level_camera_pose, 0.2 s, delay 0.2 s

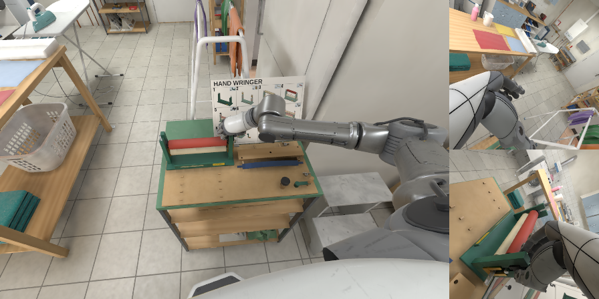R 27 597 542, -7 89 46, -99 -1 -13, 22, tips 16 34 134, 25 72 135, 6 72 135, -11 66 131. L -385 111 366, 48 39 78, 86 -37 -34, 104, tips 9 10 133, 25 -112 135, 6 -113 135, -11 -113 131. Base. Head -17 52. Camera 754, 0 79 62, 100 0 0
R507649385493589546401499487022t500500500i500500500m500500500r500500500 L404528341548539578586463466104t500500500i500500500m500500500r500500500 B500500500 E500500

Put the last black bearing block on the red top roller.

R507649385493589546401499487021t500499500i501501500r500501500 L404528342
